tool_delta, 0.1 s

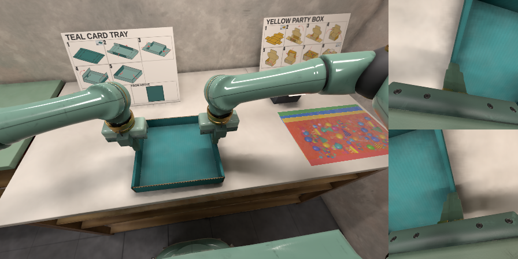R 71 450 296, 2 100 1, 99 -2 12, 0. L -193 450 269, 0 100 1, 99 0 12, 0. Base. Head -8 53. Camera 1293, 0 80 60, 100 0 0

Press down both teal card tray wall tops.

R500501509500499500500 L499500509500499500500 E500500
